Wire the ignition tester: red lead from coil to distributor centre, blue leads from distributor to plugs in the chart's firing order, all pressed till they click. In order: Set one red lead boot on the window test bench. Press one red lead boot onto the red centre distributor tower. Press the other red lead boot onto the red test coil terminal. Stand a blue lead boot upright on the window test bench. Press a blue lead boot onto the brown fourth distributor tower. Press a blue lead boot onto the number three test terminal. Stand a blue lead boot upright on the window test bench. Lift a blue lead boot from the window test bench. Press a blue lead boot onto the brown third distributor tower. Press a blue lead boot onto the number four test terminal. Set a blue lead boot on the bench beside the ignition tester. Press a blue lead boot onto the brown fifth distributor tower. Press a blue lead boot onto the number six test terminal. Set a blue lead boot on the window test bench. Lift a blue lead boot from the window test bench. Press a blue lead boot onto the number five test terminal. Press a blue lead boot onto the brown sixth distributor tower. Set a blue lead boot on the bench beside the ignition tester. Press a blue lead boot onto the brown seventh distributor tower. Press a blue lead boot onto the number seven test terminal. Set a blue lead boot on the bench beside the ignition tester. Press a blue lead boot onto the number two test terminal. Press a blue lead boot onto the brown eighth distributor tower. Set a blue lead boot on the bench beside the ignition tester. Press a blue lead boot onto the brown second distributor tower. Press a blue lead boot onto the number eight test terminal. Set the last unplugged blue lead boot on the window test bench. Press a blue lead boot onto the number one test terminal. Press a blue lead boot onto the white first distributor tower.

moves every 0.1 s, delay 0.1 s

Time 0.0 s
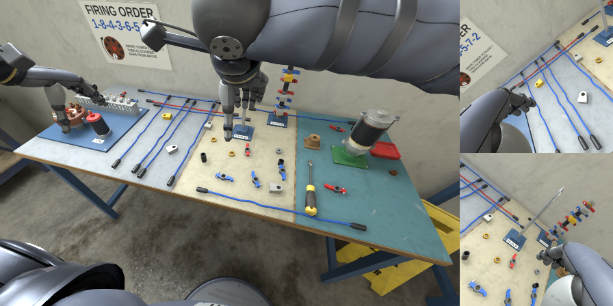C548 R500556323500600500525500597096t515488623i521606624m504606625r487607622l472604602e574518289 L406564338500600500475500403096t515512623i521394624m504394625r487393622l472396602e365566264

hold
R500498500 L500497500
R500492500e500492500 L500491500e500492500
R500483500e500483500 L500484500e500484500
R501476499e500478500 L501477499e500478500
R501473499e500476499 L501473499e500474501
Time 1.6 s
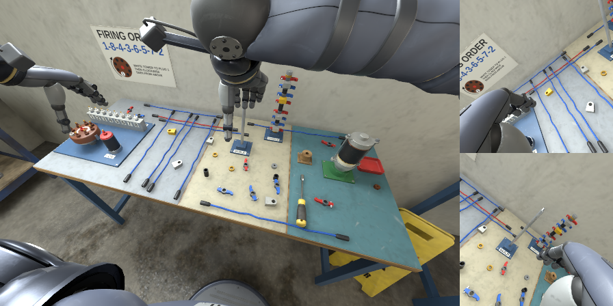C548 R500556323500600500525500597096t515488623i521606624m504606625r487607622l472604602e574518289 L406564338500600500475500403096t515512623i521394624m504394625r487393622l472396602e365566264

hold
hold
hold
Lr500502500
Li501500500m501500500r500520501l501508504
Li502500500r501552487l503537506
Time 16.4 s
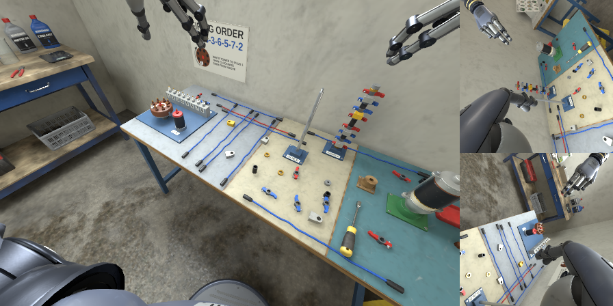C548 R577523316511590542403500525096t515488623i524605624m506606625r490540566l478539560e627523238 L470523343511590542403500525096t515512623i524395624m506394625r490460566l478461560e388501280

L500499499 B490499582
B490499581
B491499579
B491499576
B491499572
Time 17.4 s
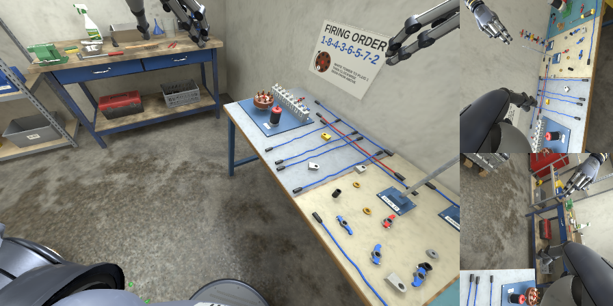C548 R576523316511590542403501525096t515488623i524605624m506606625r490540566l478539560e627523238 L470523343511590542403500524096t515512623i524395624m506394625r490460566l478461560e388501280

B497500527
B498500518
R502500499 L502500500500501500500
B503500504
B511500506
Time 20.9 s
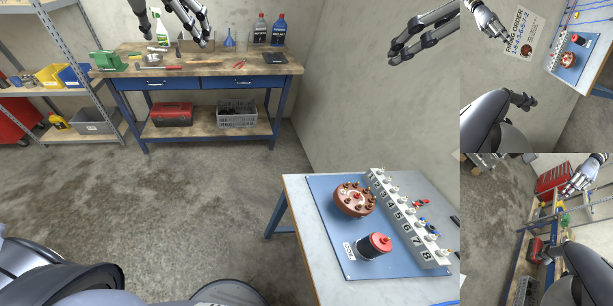C548 R577523316511590542403500525096t515488623i524605624m506606625r490540566l478539560e626523239 L471523344511590542403500525096t515512623i524395624m506394625r490460566l478461560e386501276

R501499498 B530498430
B526499440
B521499451
B515499465
R497498497 B508500481
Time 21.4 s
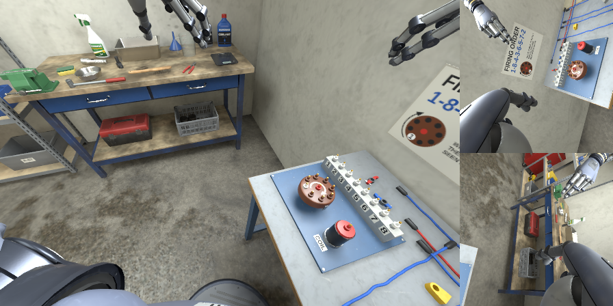C548 R577523316511590541403500525096t515488623i524605624m506606625r490540566l478539560e627524237 L471523344511590542403500525096t515512623i524395624m506394625r490460566l478461560e388501280

R497499498 L497498497
hold
R497499499
hold
hold
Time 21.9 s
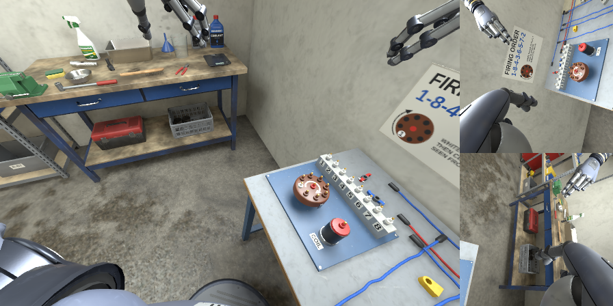C548 R577523316511590542403500525096t515488623i524605624m506606625r490540566l478539560e628523238 L471523344511590542403500525096t515512623i524395624m506394625r490460566l478461560e389501281

hold
hold
hold
hold
hold
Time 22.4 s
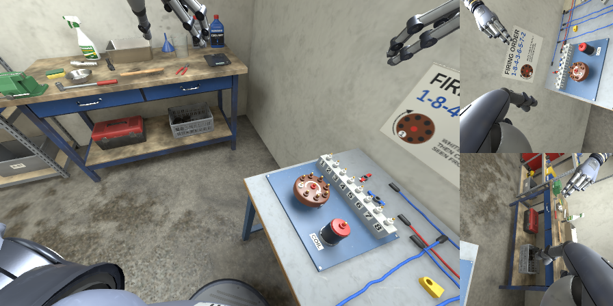C548 R577523316511590542403500525096t515488623i524605624m506606625r490540566l478539560e627523238 L471523344511590542403500525096t515512623i524395624m506394625r490460566l478461560e388501281

Re500504504
Re501511509
Re500515515
Re499516517
Re498516518
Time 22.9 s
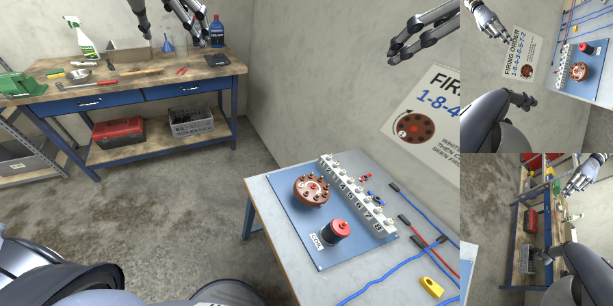C548 R577523316511590542403500525096t515488623i524605624m506606625r490540566l478539560e627529243 L471523344511590542403500525096t515512623i524395624m506394625r490460566l478461560e388501281

Re498516516
Re496516518
Re495517519
Re493517521
Re492517521
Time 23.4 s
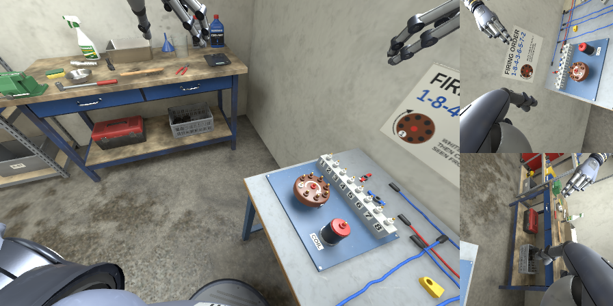C548 R577523316511590542403500525096t515488623i524605624m506606625r490540566l478539560e625538253 L471522344511590542403500525096t515512623i524395624m506394625r490460566l478461560e388501281

Re489517524
Re488515523
Re489513519
hold
hold
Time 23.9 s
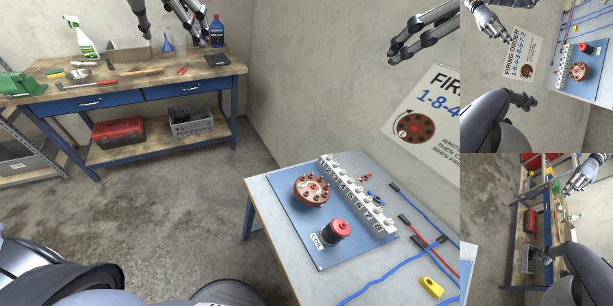C548 R577523316511590542403500525096t515488623i524605624m506606625r490540566l478539560e620545263 L471523344511590542403500525096t515512623i524395624m506394625r490460566l478461560e388501281

hold
R504505500500503500500t500504501i500493501m500496500e505502493 L500504499501501500500t500496501i500507501m500504500
R508511501500506500500t500512501i500485501m500488500e509505487 L499509500502502500500t500488501i500515501m500512500
R512517502499509500500t500511501i500486501m500488500 L498514500502503501500t500489501i500514501m500512500
R516522502499511501500t500513500i500489500m500488500 L498518500503504501500t500487500i500511500m500512500
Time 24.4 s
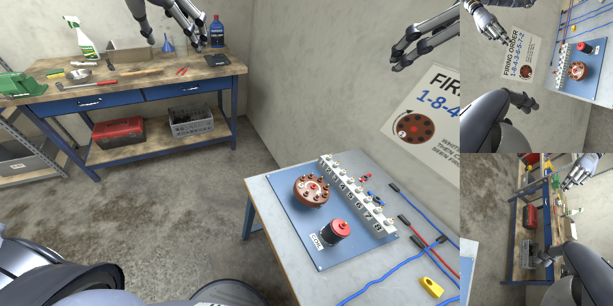C548 R580527317514591540405500533081t515498624i524592626m506596625r490540566l478539560e623547259 L470526344512589544404499528081t515502624i524408626m506404625r490460566l478461560e387503281

R520527502499515501500t500512500i500489500m500488500 L498522500504505501500t500488500i500511500m500512500
R523530502498518501500t500513500i500489500m500488500 L497524500505506501500t500487500i500511500m500512500
R524530501498519501500t500513500i500489500m500488500 L498523499505507501500t500487500i500511500m500512500
R523529500498519501500t500511500i500488500m500488500 L498522499505506500500t500489500i500512500m500512500
R522528500498519502500t500510500i500493500m501488500 L498520499505506500500t500490500i500507500m500512500
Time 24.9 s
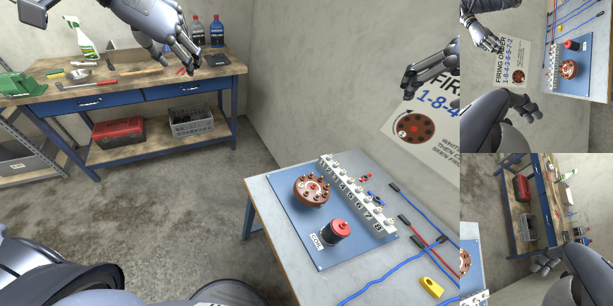C548 R592543317524592531421500561046t515516624i524576626m506578625r490540566l478539560e629556246 L469538344516585550407495538046t515484624i524424626m506422625r490460566l478461560e382510282

R521527500498518502500t500509500i500494500m501495500 L498519498505506500500t500491500i500506500m500505500
R521527499498518502500t500502500i500496500m500495500 L499517498505506500500t500498500i500504500m500505500
R521527499498519503500t500503500i500497500m500497500 L499516498505507500500t500497500i500503500
R522528499498519503500t500502499i500497499m500497499 L499515498505508500500t500498499i500503499m500503499
R522530499498518503500t501512497i499494498m500494498r500501498l501501498 L498514499505508499500t501488497i499506498m500506498r500499498l501499498
